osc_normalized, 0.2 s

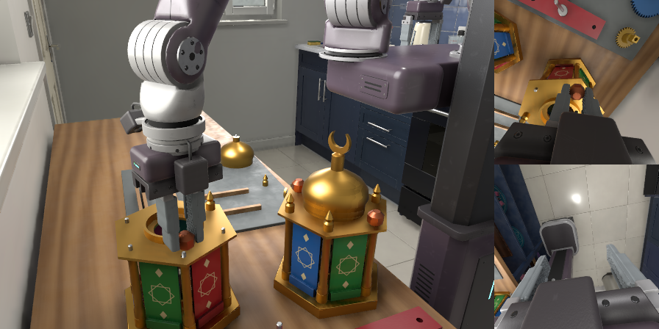R 329 -247 329, 0 0 -100, 0 -100 0, 94. L -170 599 185, 1 -1 -100, -22 98 -1, 23. Base. Camera -602 691 464, 85 -36 -39, -39 -92 0

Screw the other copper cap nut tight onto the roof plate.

[0.000, 0.000, 0.000, 0.000, 0.000, 0.000, -1.00, 0.024, 0.000, -0.014, 0.000, 0.000, 0.000, 0.99, 0.000, 0.000, 0.000]
